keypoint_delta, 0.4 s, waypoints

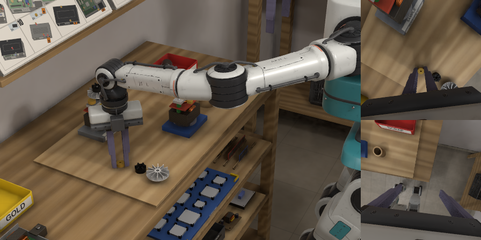R 283 750 1736, 0 100 0, 46 0 89, 128. L -182 931 1264, 0 100 0, 98 0 21, 21. Base. Camera 955, -1 54 84, 100 3 0

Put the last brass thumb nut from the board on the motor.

R500500500 L500493500490500498511500502 B500500500
